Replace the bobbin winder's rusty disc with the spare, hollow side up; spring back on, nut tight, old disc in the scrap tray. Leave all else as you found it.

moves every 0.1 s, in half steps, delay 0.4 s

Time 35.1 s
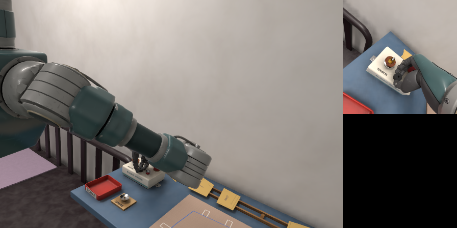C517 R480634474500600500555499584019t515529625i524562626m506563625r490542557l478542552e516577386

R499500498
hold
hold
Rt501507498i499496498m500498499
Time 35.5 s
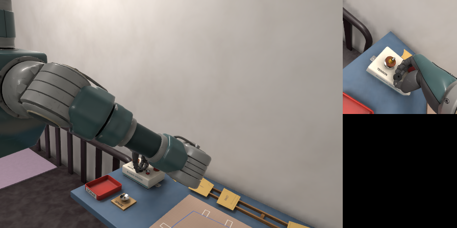C517 R480634474500600500555500584019t515529625i524562626m506563625r490542557l478542552e516577386

Rt500503500i500499500m500499500
Rt500499500i500501500m500501500
Ri500501500m500501500
Rt500498500i500502500m500502500
Rt500497500i500502500m500502500
Rt500494500i500506500m500505500r500500501l500500501
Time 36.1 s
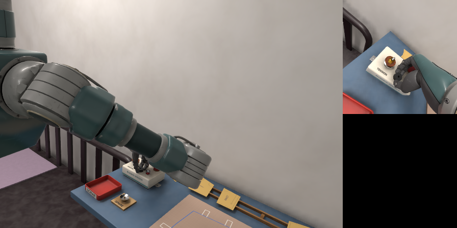C517 R480634474500600500555499584019t515529624i524562626m506564625r490542557l478542552e516577386

Ri500506500m500503500r500499504
Rt500498500l501497503
Rl501499503
R497496500t500502500i500502499r500498504
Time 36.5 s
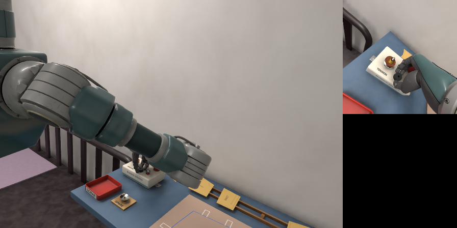C517 R480634474500600500555500584023t515527625i524565626m506566626r490542557l478542552e516577386

R497482500t500501500i500501499l500500502
R497462500i500500499r500499503
R495440503i500499500r500500502l500500502
R491428508l500500502
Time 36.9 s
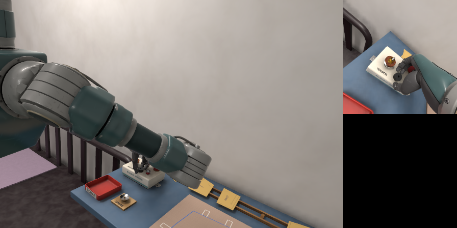C517 R480634474500600500555499584031t515523625i524570626m506569625r490541561l479539555e516577386

R481444525r500500502
R470474545
R467492550498500501500l501500501e474500554
R471498542r500501500e479498544
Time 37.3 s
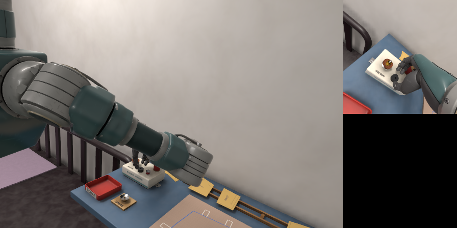C517 R480627474500600500555499584031t515524625i524570625m506569625r490540564l478540557e517575387

R483498521
Rl500499501
hold
R497500500
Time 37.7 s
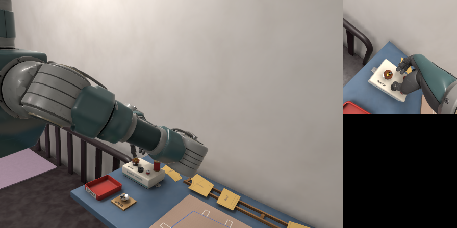C517 R476620481500600500555500584030t515524625i524570625m506569625r490540566l478540558e514573396

R496502501t500503500i500499501m500497500
R496518501t500504500i500496501
R497536500t500503499i500499500m500499499
R499540498t500508498i499496499m500496499r500500498l500501498
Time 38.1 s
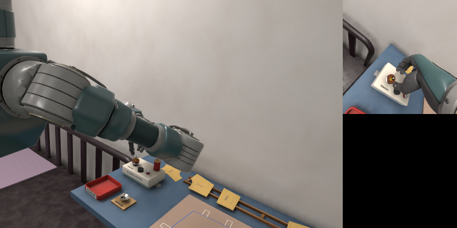C517 R474619485500600500555500584030t515524625i524570625m506569625r490540566l479539560e513573399

R499530498t500501500i500498500m500499500r499500500l500501500
R496516498502500499500
Rt500497501r500500501l500500501
Rm500501500
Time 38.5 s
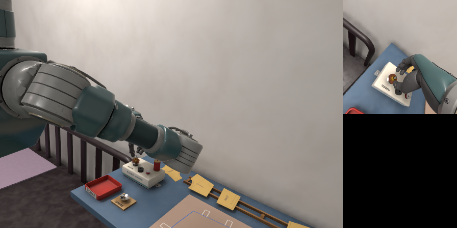C517 R474623485500600500555500584025t515527624i524567626m506566625r490540566l479539560e512575398

hold
hold
hold
R500498500
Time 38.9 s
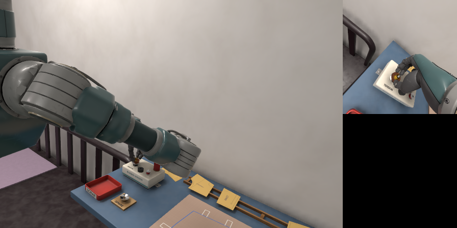C517 R474628485500600500555500584022t515529624i524566626m506565625r490540566l478540559e511577398

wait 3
Rt500505500i500493499m500495500
hold
Rt500505500i500494500m500495500
Rt500505500i500495500m500495500
Rt500504500i500495500m500495500
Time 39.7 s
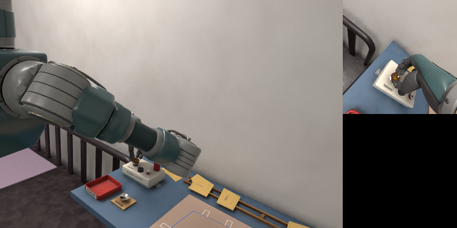C517 R474628485500600500555500584023t515528624i524565626m506566625r490540566l478539560e511577398

Rt500499500i500498500m500495500
Rt500499500i499500500m500495500
Rm500495500
Rt500505499i499497499m500500499
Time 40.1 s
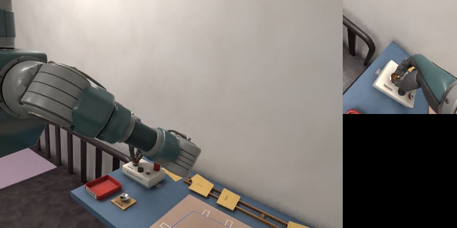C517 R474628485500600500555500584011t515533625i524559626m506560625r490540566l478539560e511577398

Rt501508498i500496499m500500499r500500498l501500498
R497492500i500496499r500500497
R497476500m500498499l501500497
R503458500i499496499r500500497
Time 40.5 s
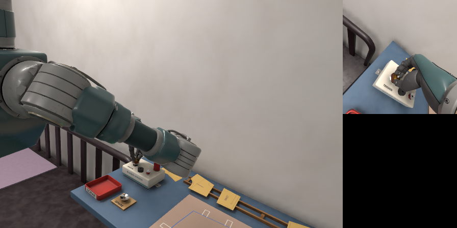C517 R474627485500600500555500584009t515532625i524558626m506555626r490540566l478539560e511577398

R514446502i499495499l500500498
R533452506e520468498
R556478514
R562512515
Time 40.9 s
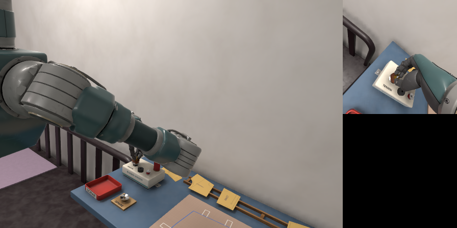C517 R474626485500600500555500584007t515534624i524557626m506556625r490540564l479540557e511576398

R541546510
R517562503
R500558500
R496544498
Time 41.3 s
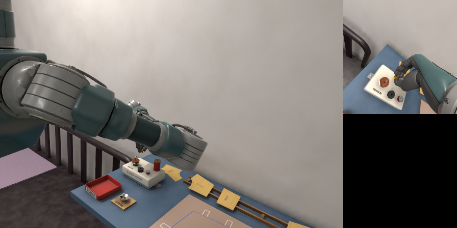C517 R481617487500600500555500584007t515534624i524557626m506555625r490540562l479540556e515571397

R496532498
R499520498
hold
hold
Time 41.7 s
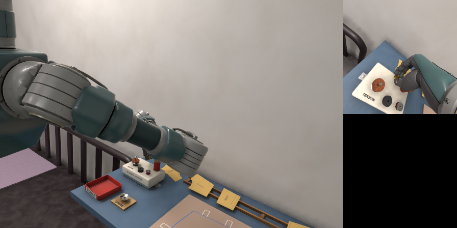C517 R487627488500600500555500584007t515534624i524557626m506555625r490540562l479540556e514574395

hold
Rt501504499m500499500r500501499
Rt500502500i500499500
Rt500499500i500501500m500501500r500499500
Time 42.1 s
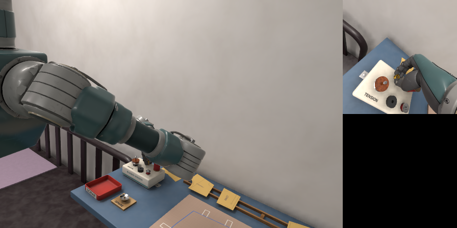C517 R487633488500600500555500584007t515534624i524557626m506555625r490540562l479540556e513576394

Rt500499500r500499501
Rt500498500i500502500m500503500
Rt500498500i500503500m500503500
Rt500495500i500506500m500506500
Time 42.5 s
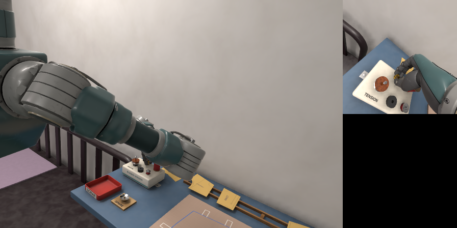C517 R487633488500600500555500584007t515534625i524557626m506555625r490541561l479540556e513576394

Rt500493499i499510499m500509500r500500502l500500502
Rt500496499i499508499m500508500
Ri499504499r500500502
Ri500501500r500500502l500500502
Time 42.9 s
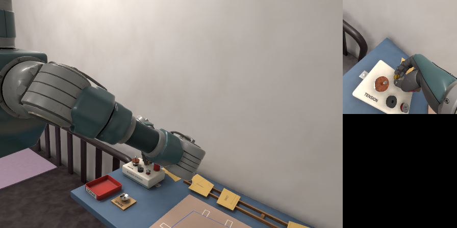C517 R487633488500600500555500584012t515532625i524559626m506558625r490540562l479540556e513576394

hold
Rr500500502
R497482500t500500501
R496464498l501500501e509480506
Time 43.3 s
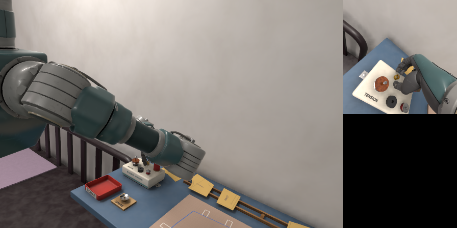C517 R487633488500600500555500584026t515526624i523568625m506567625r490540564l478539557e513576394

R491442497
R482432495
R462450490502500499500
R442478487
R438498485500500497500
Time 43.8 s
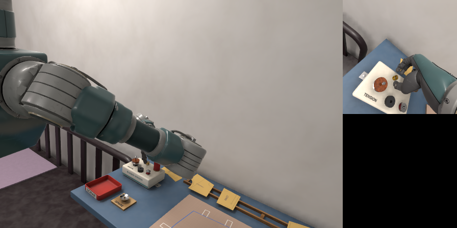C517 R487629488500600500555500584026t515526625i524568626m506567625r490540566l479539559e514574394

R450498488
R470500492
hold
hold
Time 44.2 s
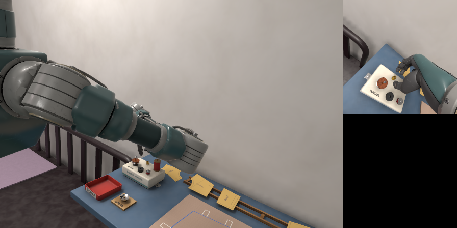C517 R480620487501600501555499584026t515526625i524568626m506567625r490540566l479539560e514573397

hold
R497524500t500496500i500504500m500505501
R494548499t500494500i500505500m500506501e495514493
R496552498m500506500e495514493
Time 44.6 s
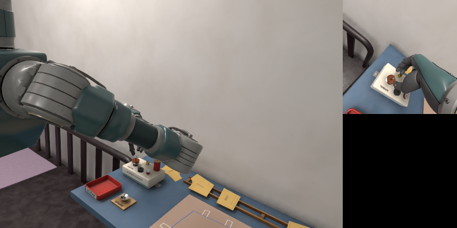C517 R474620485502600501555498584026t515526625i524568626m506567625r490540566l479539560e512574399

R497536500
R497520500
hold
R499500498
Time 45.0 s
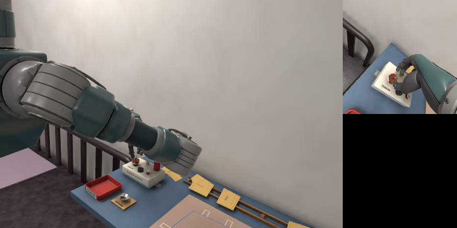C517 R474625485501600501555498584032t514523625i524571626m506571626r490540566l479539560e511576398

hold
Rt501506500i500496500m500497500
R497498500503500500500t501508500i500494500m500495500
Ri500494500
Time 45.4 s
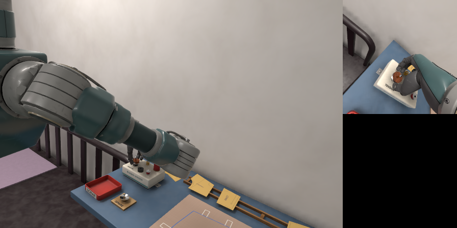C517 R474630485502600501555498584038t514521625i524573626m506574625r490540566l479539560e510578398

Rt500501500i500494500m500495500
Ri500499499m500495500
Rm500495500
Rt500504499i500497499m500499500
Rt501509498i499494499m500499499r500500499l500500499
